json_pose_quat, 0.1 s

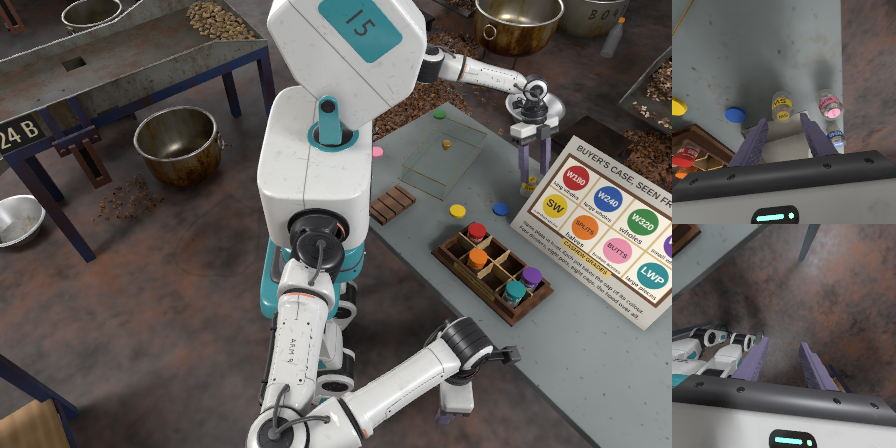R 290 -400 178, 0 0 -100, 0 -100 0, 57. L 632 308 79, 19 -36 -91, 89 46 0, 60. Base. Camera 137 -712 1109, -6 62 -78, 100 6 -3
{"right": {"position": [0.290, -0.400, 0.178], "rotation": [0.001, -1.000, 0.001, 0.002], "gripper": 0.057}, "left": {"position": [0.632, 0.308, 0.079], "rotation": [0.180, 0.506, 0.836, -0.109], "gripper": 0.060}, "base": [0.000, 0.000, 0.000]}

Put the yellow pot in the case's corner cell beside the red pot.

{"right": {"position": [0.291, -0.400, 0.178]}, "left": {"position": [0.632, 0.307, 0.063]}}
